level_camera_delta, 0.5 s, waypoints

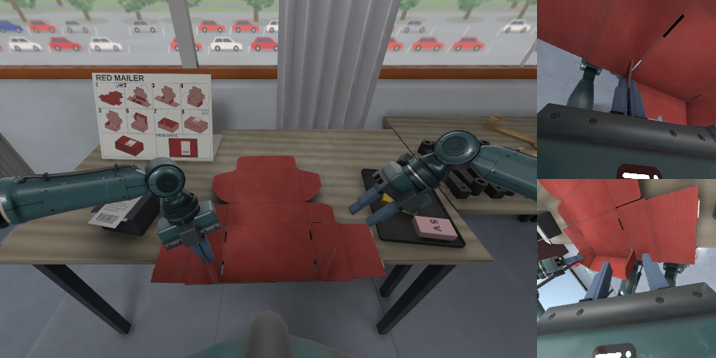R 210 407 344, -62 78 -5, 78 62 -6, 48. L -135 474 281, 24 95 -20, 92 -16 36, 2. Base. Head 0 41. Camera 535, 0 66 75, 100 0 0

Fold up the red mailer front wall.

R510537580532439521500 L499511485530500500498 B500500500 E499500
